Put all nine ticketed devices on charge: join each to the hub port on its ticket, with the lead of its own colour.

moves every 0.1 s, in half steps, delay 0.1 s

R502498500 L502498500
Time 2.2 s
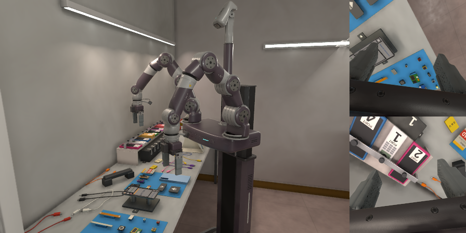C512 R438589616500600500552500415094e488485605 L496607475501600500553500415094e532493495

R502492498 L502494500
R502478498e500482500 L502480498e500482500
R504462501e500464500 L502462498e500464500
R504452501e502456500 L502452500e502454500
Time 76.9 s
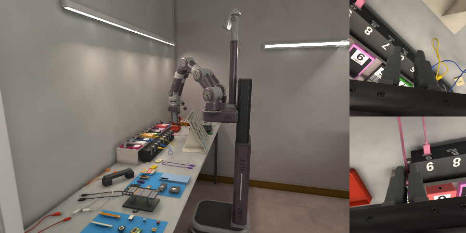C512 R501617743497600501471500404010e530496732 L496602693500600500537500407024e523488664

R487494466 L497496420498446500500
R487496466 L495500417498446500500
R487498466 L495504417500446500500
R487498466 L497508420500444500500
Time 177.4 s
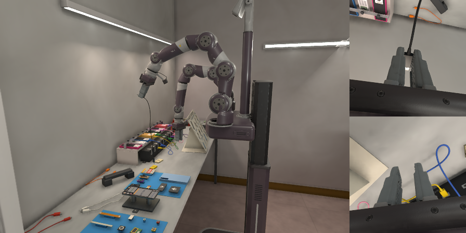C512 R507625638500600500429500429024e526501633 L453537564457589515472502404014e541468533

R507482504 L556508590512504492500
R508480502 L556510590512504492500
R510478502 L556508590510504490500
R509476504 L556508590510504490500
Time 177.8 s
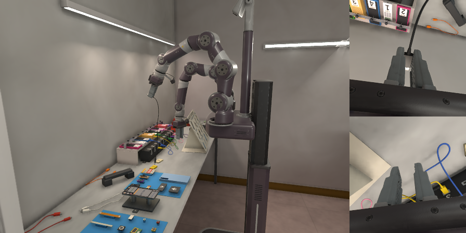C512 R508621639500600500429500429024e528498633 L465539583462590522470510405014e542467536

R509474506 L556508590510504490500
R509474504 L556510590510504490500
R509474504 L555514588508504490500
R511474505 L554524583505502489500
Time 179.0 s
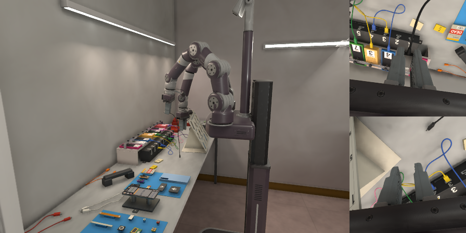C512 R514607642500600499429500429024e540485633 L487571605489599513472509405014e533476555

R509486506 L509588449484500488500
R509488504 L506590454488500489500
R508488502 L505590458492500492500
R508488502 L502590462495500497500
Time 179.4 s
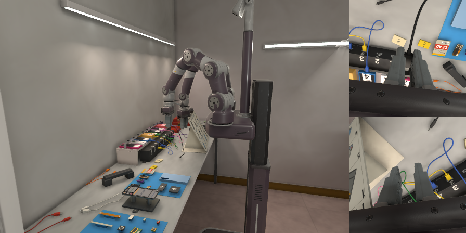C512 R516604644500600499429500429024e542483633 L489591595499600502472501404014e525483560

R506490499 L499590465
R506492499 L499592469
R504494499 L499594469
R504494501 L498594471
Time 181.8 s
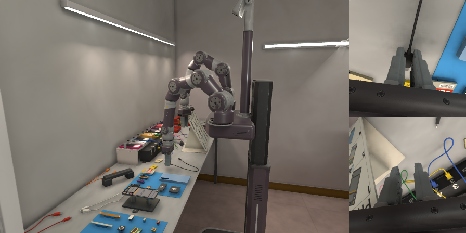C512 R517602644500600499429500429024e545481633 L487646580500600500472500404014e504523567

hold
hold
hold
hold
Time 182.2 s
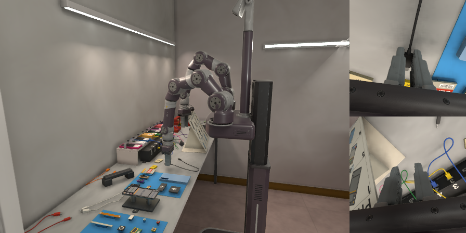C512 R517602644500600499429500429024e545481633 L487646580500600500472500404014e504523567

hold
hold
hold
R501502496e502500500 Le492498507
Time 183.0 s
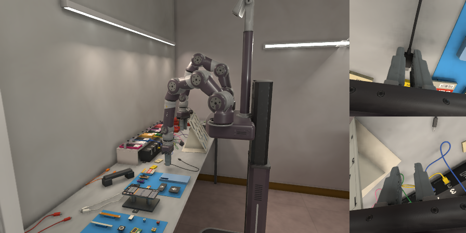C512 R514608639501600500429500429024e541485632 L487646580500600500472500404014e503522568

R465568437
R465568437
R467570437
R467568437
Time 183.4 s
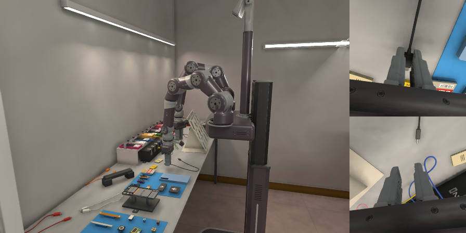C512 R506623626501600500429501429024e528497625 L487646580500600500472500404014e503522568

R468562442
R472556451
R479542463
R487526475
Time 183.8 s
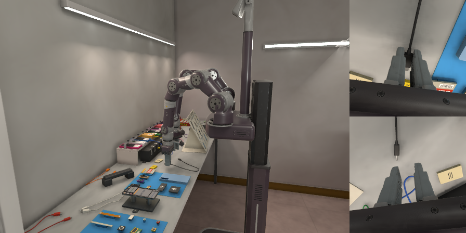C512 R499636615501600500429501429024e519510616 L487646580500600500472500404014e503522568

R495512487
hold
hold
hold
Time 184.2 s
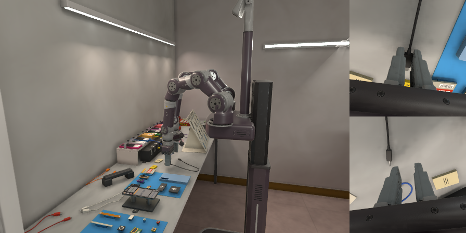C512 R498639612500600500429500429024e517514613 L487646580500600500472500404014e503522568

hold
R515498505500508500500
R528498510500520500500
R536498512500524500500
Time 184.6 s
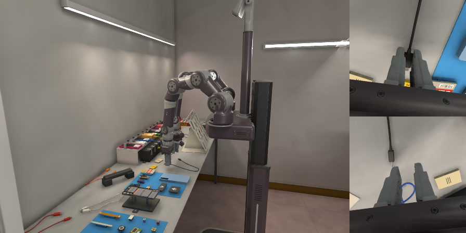C512 R500639613501600500426500433024e517514614 L487646580500600500472500404014e503522568

R536498514500524500500
R530498511500520500500
R521498507500514500500
R512500503500508500500
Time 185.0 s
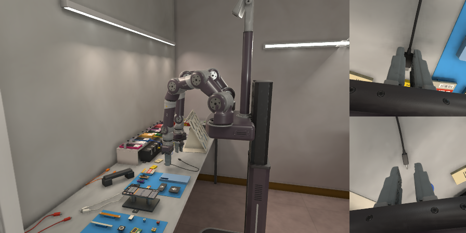C512 R506638616500600500416500445024e519513616 L487646580500600500472500404014e503522568

hold
hold
hold
hold
R508520493
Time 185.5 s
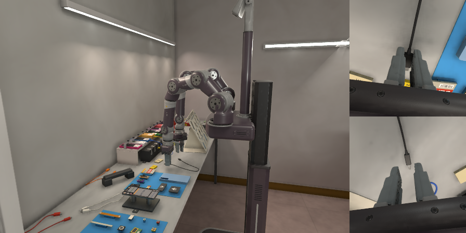C512 R507639616500600500415500448024e519513616 L487646580500600500472500404014e503522568

R511542488
R506550489
R506548493500498500500
R503538497
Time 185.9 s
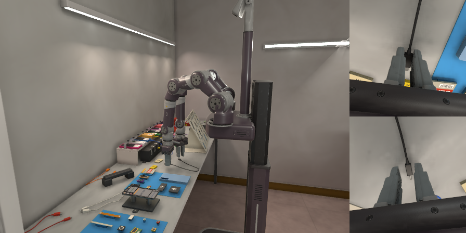C512 R508648614501600500415500447024e518520615 L487646580500600500472500404014e503522568

R500526500
R500516500
R502510500
R502504498
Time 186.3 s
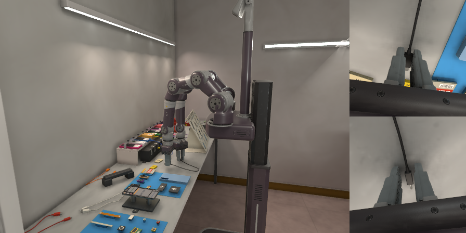C512 R508653614501600500415500447024e518527614 L487646580500600500472500404014e503522568

hold
R502502498
hold
R502502498500500500476
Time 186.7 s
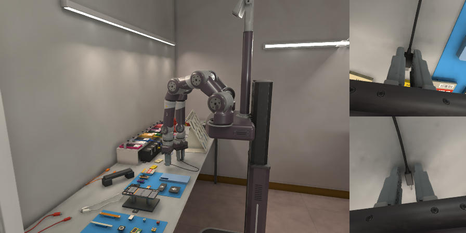C512 R508654614500600500415500447024e518527614 L487646580500600500472500404014e503522568

hold
hold
hold
R498498500 L502496500
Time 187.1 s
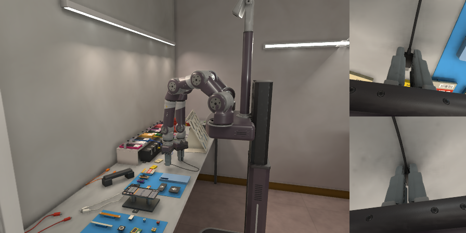C512 R509654614500600500415500447010e517527614 L487646580500600500472500404014e503522568

R498476502500494500500 L505484505
R495450505500484502500 L512470511
R494434509500468500500 L519456518
R493430515500452498500 L524446524
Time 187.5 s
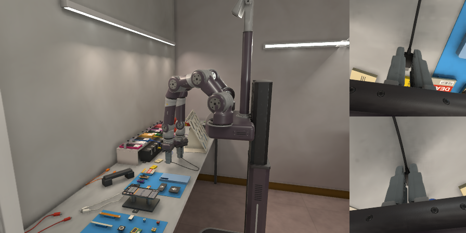C512 R508647615500600500420499439010e519522615 L489642581500600500472500404014e505519569

R488428518500446498500 L523444527
R486428519500446500500 L521446525
R486434519500450500500 L516452522
R488440516502454498500 L515462518
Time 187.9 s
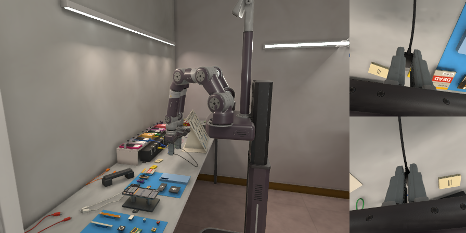C512 R505632619500600499450499414010e523508618 L493630587500600500472500404014e511509570

R494454511502466498500 L512472511
R496470507500478498500 L509480506
R497484503500488500500
R500494500
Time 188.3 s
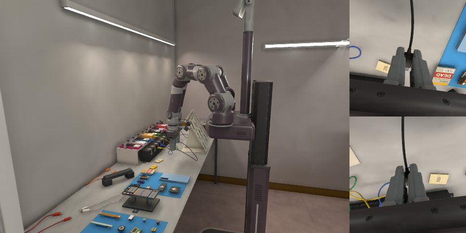C512 R503623621500600500470500404010e527501620 L495625589500600500472500404014e515504570

hold
L502498500
hold
hold
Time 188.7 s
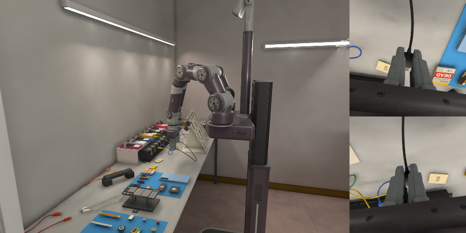C512 R503623621500600500471500404010e527500620 L495625590500600500472500404014e515504570

B504496500
B512486500
L500500502 B522474500
B529464501
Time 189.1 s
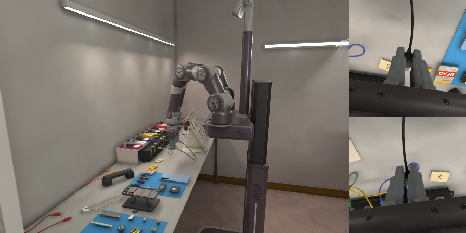C512 R501622625500600501471501404010e525500623 L493625593500600501472501404014e513504573

B533459501
B533460500
B530465500
B522474501
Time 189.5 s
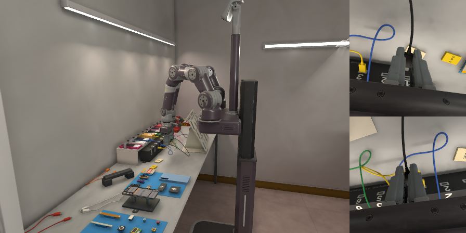C512 R491623647500600499471499404010e517500643 L484625616500600500472500404014e505504593

B511486501
hold
hold
hold
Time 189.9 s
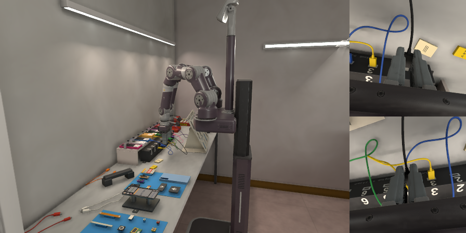C512 R489623653500600500471500404010e513500651 L481625621500600500472500404014e501503601

hold
hold
hold
hold
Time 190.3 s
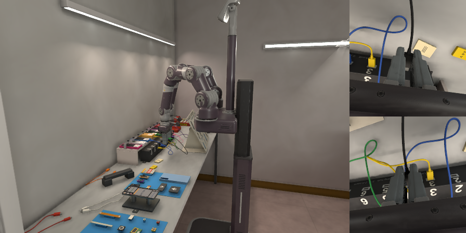C512 R489623653500600500471500404010e513500651 L481625621500600500472500404014e501504601

hold
hold
hold
R497498503 L501496504
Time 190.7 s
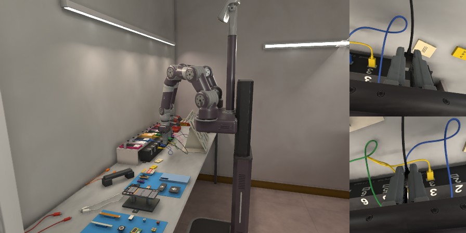C512 R489623652500600500471500404010e513500651 L481625620500600500472500404014e501504601

R484500517 L501486523501500506500
R472500535 L502472546504500511500
R488500565 L508458565
R509498590 L514450577502500502500
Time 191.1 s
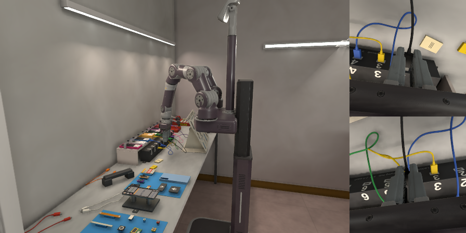C512 R485623658500600500471500404010e512501654 L481621627495600501472500404014e504502603

R525498600 L518454586
R531498601 L519466590
R534498599 L519490592
R534498597 L517514590
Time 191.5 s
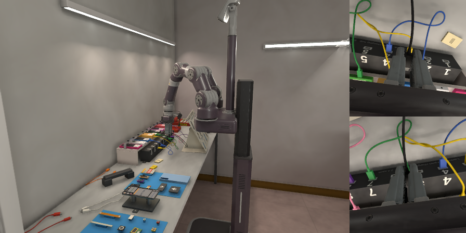C512 R490623679500600499471499404010e515501668 L485612647494600501473500404014e511500609

R531498591 L513540581
R526498579 L507560571
R520498560 L499576559
R514498538 L494582546
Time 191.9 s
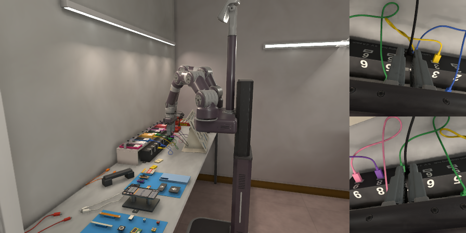C512 R495623698500600499471499404010e520502681 L486622664495600501473499404014e512513620

R509498516 L489580532
L485572523
L485554513
L489536504
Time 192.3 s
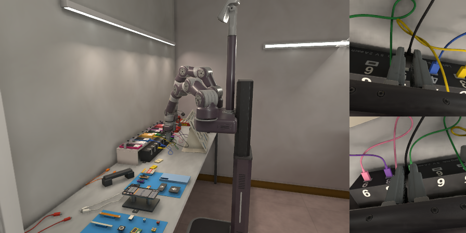C512 R497623702500600500471500404010e521503684 L484639672495600501473499404014e510532626

L494516501
L498504498
hold
hold
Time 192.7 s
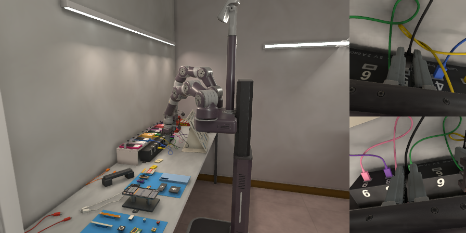C512 R497623702500600500471500404010e521503684 L482642672494600502472500404014e509537626

hold
hold
L499498496
hold
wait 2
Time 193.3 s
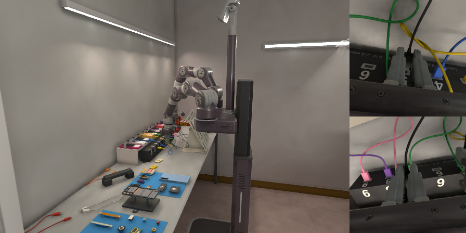C512 R497623702500600500471500404010e521503684 L482642672494600502472500404014e509537626

L498498500
L494498501
L485498503
L481498504500502500500
L485498501
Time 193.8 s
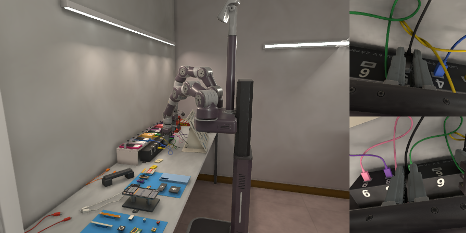C512 R497623702500600500471500404010e521503684 L481642673495600502472500404014e508539626

L492498498
hold
hold
L492498498
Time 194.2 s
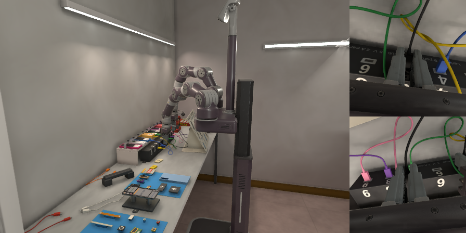C512 R497623702500600500471500404010e521503684 L479642673495600502471500404014e507540626

L489498502
L485498501
L485498503
L490500500
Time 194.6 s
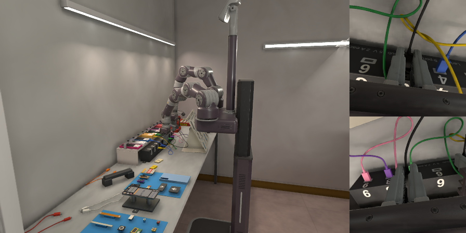C512 R497623702500600500471500404010e521503684 L479642673496600501472500404014e507541626

L496500499
L497498497
L497498497
hold
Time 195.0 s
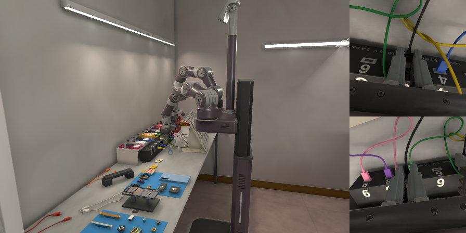C512 R497623702500600500471500404010e521503684 L479642673495600501472500404014e507540626

hold
L501498496500500500500
hold
hold
hold
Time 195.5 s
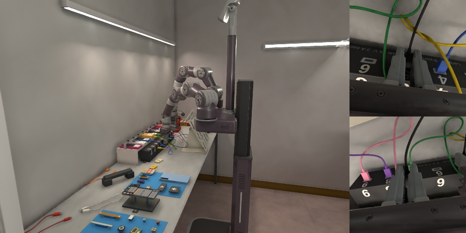C512 R497623702500600500471500404010e521503684 L479642673496600501472500404014e507540626

L503498497
hold
hold
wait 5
L502498498500500500510
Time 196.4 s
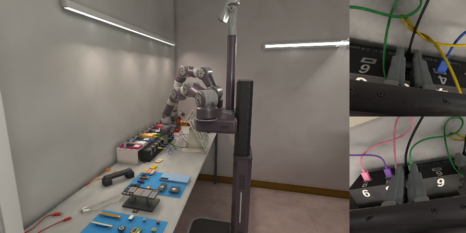C512 R497623702500600500471500404010e521503684 L479642673495600501472500404014e508540626

hold
hold
hold
R500498498 L501494496
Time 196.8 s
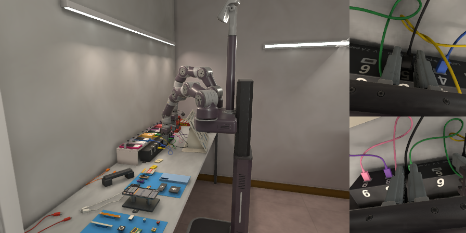C512 R497623702500600500471500404010e521503684 L479642673495600501472500404024e508540626

R497498495 L506472493499506496500
R492496492 L513446486498514491500
R486494489 L518422473497528493500
R483492486 L519406459498542498500
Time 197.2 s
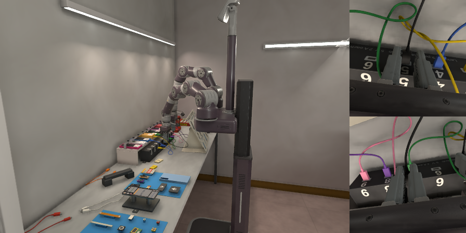C512 R496623701500600500471500404010e521503683 L480637672498600501467500406024e507534625

R481488484 L516406444498550498500
R478486481 L511416431498552500500
R474492478 L504434415498552500500
R474498478 L499452402498550500500
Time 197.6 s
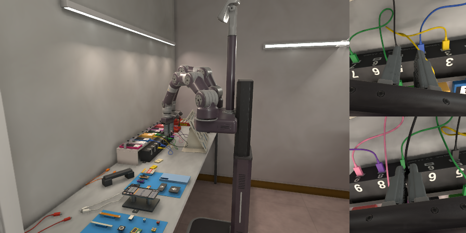C512 R491621698500600500471500404010e519502681 L484618661499600501437500423024e509512618

R476504480 L494480394498550500500
R475508484 L495504390498552500500
R478510489 L495524392498552500500
R481510494 L492538396498552502500
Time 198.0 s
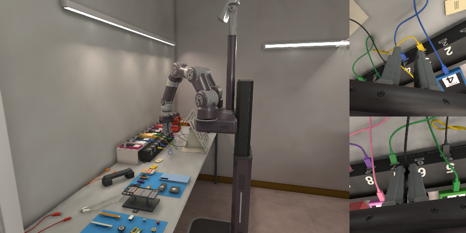C512 R485623694501600500471500404010e515504678 L483613640500600501412501452024e508500607

R484510497 L493550400498552502500
R486510499 L496556405498550502500
R488508499 L497556411498548502500
R490504500 L499552420498544500500
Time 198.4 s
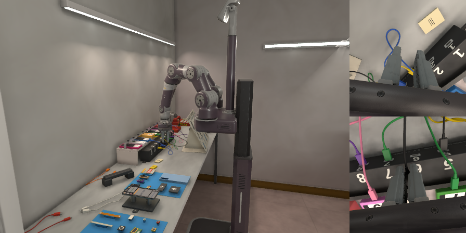C512 R482625694500600499471500404010e513508678 L481623619500600501401500489024e502502600

R492502500 L501538437498534500500
R494502501 L502524453500522502500
L502512474500512502500
L502502490
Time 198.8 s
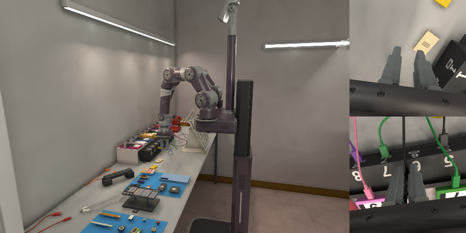C512 R479626694500600500471500404010e511509678 L481632606500600500401500515024e496508595

hold
hold
R498498500
R494498501
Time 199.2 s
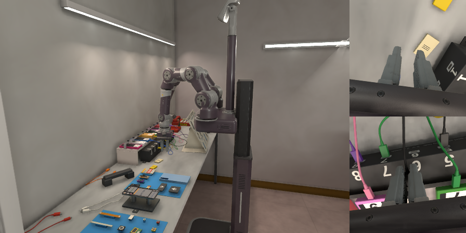C512 R479626694500600500471500404010e511509678 L481632605500600500401500516024e496508595

R485498503
R480498506
R483498504
hold
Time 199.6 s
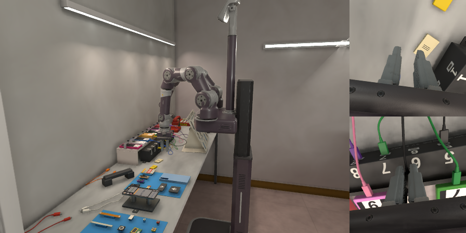C512 R478626695502600499471500404010e510511678 L482632605500600500401500516024e496508595

hold
hold
hold
R487498503
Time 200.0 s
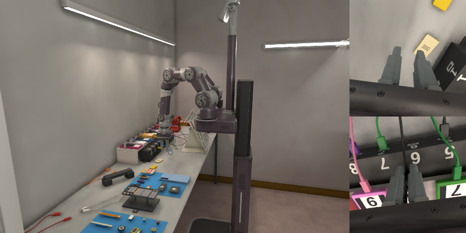C512 R475626696500600500471500404010e510511678 L481633605500600500401500516024e496508595

R474498507
R470498508
R461498512
R461498512
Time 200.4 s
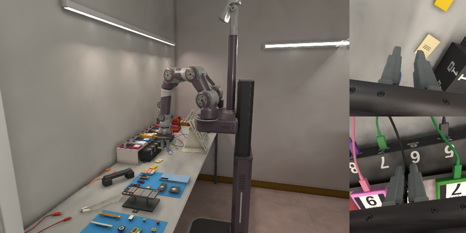C512 R475626696503600499471500404010e509513679 L482632605500600500401500516024e496508595

R463500510
R480500506
R498500502
R500498500
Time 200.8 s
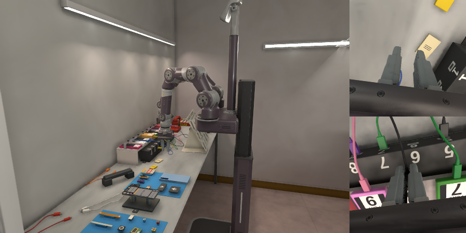C512 R475626696503600499471500404010e508513679 L482632605500600500401500516024e496508595

R500498498
hold
hold
hold
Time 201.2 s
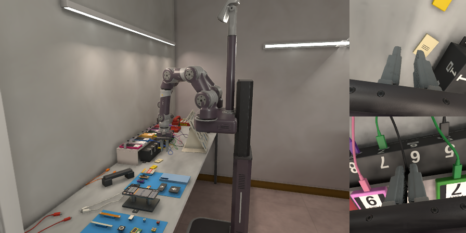C512 R475626696501600500471500404010e509511678 L481632605500600500401500516024e495508595

R498498500500500500515
hold
hold
hold
